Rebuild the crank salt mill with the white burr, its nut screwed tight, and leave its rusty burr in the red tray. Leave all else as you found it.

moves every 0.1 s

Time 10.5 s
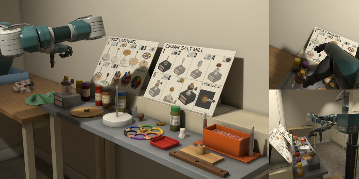C514 R402572719507582557568454557096t515488623i523606624m506606625r490540566l479539560e453526642

R508512487495512504500
R505509490496509503500
R503506492497507502500
R501504495498504501500
hold
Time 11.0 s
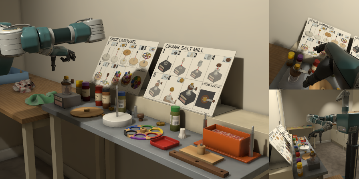C514 R405576715510585551577461551096t515488623i523606624m506606625r490540566l479539560e453529643

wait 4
R498499500
R497499500
hold
hold
hold
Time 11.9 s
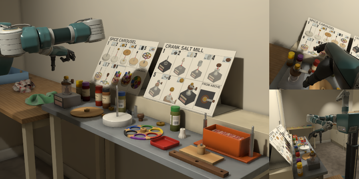C514 R404576715510585551576460551096t515488623i523606624m506606625r490540566l479539560e453529644

R499501503497503501500t500504501i500493501m500496500
R499503507495506502500t500510501i500487501m500490500
R499505512492509504500t500511501i501486501m500488500
R499507514489511505500t500513500i501488500m500488500e488501518
R499507515488512506500t500512500i500489500m500488500
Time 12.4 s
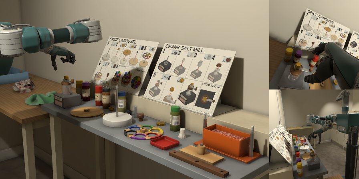C514 R405579719511592538585472544073t515502624i524588626m506592625r490540566l479539560e449530649

R499507516488513506500t500513500i500489500m500488500
R500508516488513506500t500513500i500489500m500488500e486498518
R500507516488513506500t500512500i500494500m500488500e484489518
R500506516488513506500i500495500m500495500e482485518
R500507516488513506500t500502500i500496500m500495500e481488518
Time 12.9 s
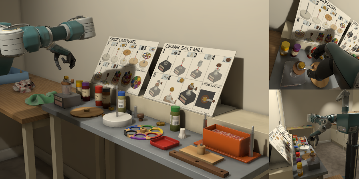C514 R405583727506599515596490527042t515519624i524575626m506576625r490540566l479539560e441527659

R500509515488512506500t500498500i500499500m500499500e481496518
R500511514489511505500t500510499i499494499m500493499r500500499l500500499e481498517
R500513510493508504500t500501500i500499500m500499500r500501500e485498513
R500513506496505502500t500508499i500495499m500496499r500500499e491501508
R499508501t500497500i500502500m500502500r500500501e496503504
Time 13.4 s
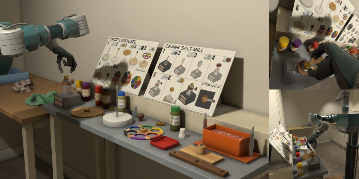C514 R405589732500600500599500513032t515524624i524570625m506571625r490540566l479539559e433525666

R499504499i500502500e499502501
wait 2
R499499500
hold
R499503500t500501500
R499510499t500507500i500497500m500497500r500500498
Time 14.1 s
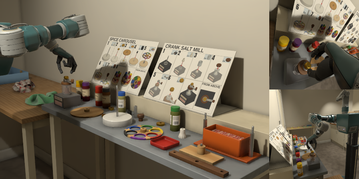C514 R405590732500600500599500514037t515521624i524573625m506573625r490540566l479539559e433526667

R499516499t500504500i500496500m500496500r500500499
R499516499t500504500i500496500m500496500
R499511500t500503500i500496500m500496500r500500501l500500501
R498505500i500496500m500496500
Rt500498500i500496500m500496500
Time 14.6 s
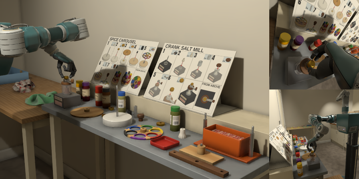C514 R405596732500600500599500513027t515526624i524567625m506568625r490540566l478539560e432530667

Rt500498500i500496500m500496500
Ri500496500m500496500
Ri500496500m500496500
Ri500495500m500496500
Ri500495500m500496500
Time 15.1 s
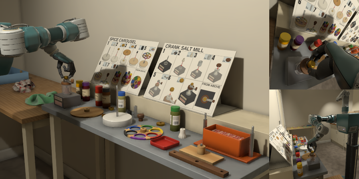C514 R405596732500600500599500513022t515524624i524561626m506561625r490540566l478539560e432530667

Ri500500499m500496500
Rt501505499i500498499m500499499r500500499l501500499
Rt501512498i499495498m500497498r500500497l501501498
Rt501516497i499493498m500495497l501500497
Rt501511498i499494498r500500497l501500497
R499500500500488500500t501513497i498492498m500493497r500500497l501500497
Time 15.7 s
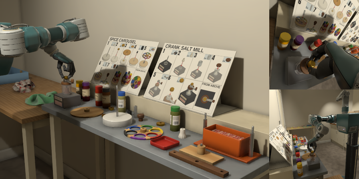C514 R405596732500600500599500515019t515527624i524560625m506560625r490540563l479539557e432530667

R499501501500467500500t501514496i498491497r500500497e518490483
R499501500500451501500t502515496r500500497l500500498
R499501500500445501500t502516496r500500497l500500498
R498501501499445501500t502517495i499491497m499493497l500500498e531494464
R498501501499444501500t501519494i498490497m499492497r500501497l500501498
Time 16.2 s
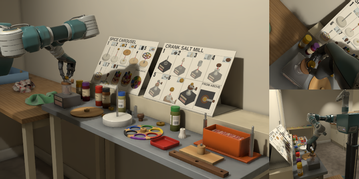C514 R405596732500600499552501585017t515527624i524559625m506559624r490540559l479539553e445526654

R498501500500447501500t501521493i498489496e523500468
R498501500501452501500l500501499e516496475
R498501500500456501500r500501499l500501499
R498501500499460501500e506496489
R499501501500464501500
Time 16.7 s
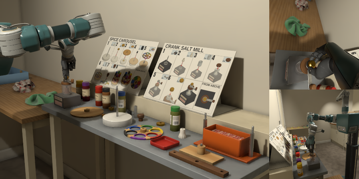C514 R404596732500600499475501597017t516527624i524559625m505559624r490541557l478541551e453523643

R498501501500466501500r499502499l500501499
R498501501500465501500e505536498
R498501500499462501500
R498501500499460501500
R497501500499455500500
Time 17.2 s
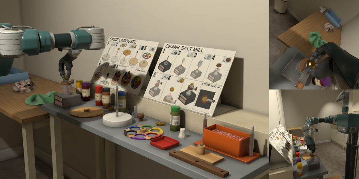C514 R404596732500600500421500561017t517527624i524559625m505558624r490543556l478542551e454537644

R497500500499449500500
R497500500499445501500t498521493m500494497e471515539
R497500500499443501500
R497500499499443501500
R497499499499445500500t498517495i498490497m500495498
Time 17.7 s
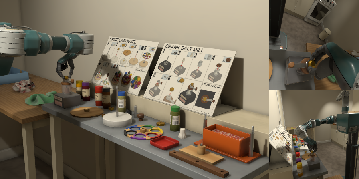C514 R404596732500600501402500479016t517527624i524560625m505558624r490543556l478542551e439545661

R497499500499461500500t499507499i499496499m500498500e464496532
R497499500499482500500t500499500i500500499m500501500
R498499500499512499500t500499500i500501500
R498499500499539499500t499499500i500501500m500502500e530502474
R499498499500555499500t499498500i500502500m500503500
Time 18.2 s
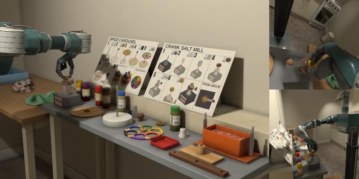C514 R404596733501600500402501479021t517524624i524562625m505560624r490543556l478542551e436544664

R499498498500559500500t500498500i500502500m500503500e542499455
R498499498500559500500t500498499i500502500
R498499500500557500500e527481464
R498499501501551500500t499500500i500503500m500504500r500499502l500499501
R499499501501543500500t499503501m500505501r501497503l501497503e510466483
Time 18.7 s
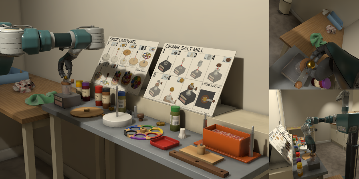C514 R404596732501600500427501568027t516522624i524566625m505564624r490542557l478541551e453537644

R499500500500538500500t499503501i499503500m501504501r500498506l500499504
R500499500500536500500r500500504l501499503
R499500499501535500500t500502500r500500503e497478500
R498500499500534499500t500502500r500500502l500500502e499497501
R498500500500535499500t500502500r500500502l500500502e501519503
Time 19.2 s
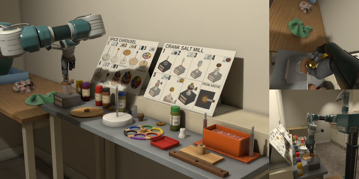C514 R404596732500600499480501598027t515525625i523568625m506567625r490540562l478540556e453524642

R499500501500542499500e499531508
R500500501501550499500r500500501l501500501
R500499501501556499500
R499498501500559499500
R499499500500560499500e469505540
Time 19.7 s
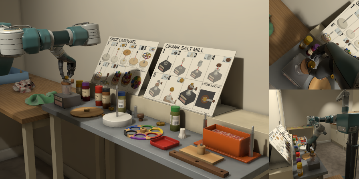C514 R404596732499600500566500575027t515525625i523568625m506567625r490541564l479540557e448534652

R499500499500558498500i500499500m500498500r500500502l500499503e465501540
R499500498499540498500i500496500m500495500
Rm500495500
Ri500495500m500495500
Ri500495500m500501500
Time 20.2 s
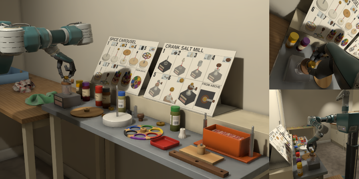C514 R405596732500600500592500539022t515525625i523563625m507563626r490541566l479539560e438534663

Ri500495500
Ri500495500
Rt500507499i500498499m500495499l500500499
Rt500512497i499496498m500493498r500500497l501500497
Rt500512497
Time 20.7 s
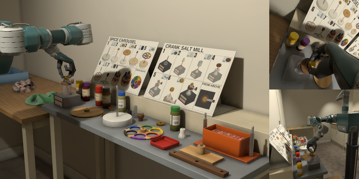C514 R405596732500600500592500539019t516527624i524561625m507563626r490540564l479539558e438534663

R499500499t500513497i499494498m499494498r500500497l501501497
Rt501515496i499493498m499492497r500500497l501500497
Rt501516495i499492497l500500498
Rr500500497l500500498
Rr500500497l500500498
R499499499500491500500t501513496i498494498l500501498
R500500499500470501500t500512497m500493497r500501497l500501498
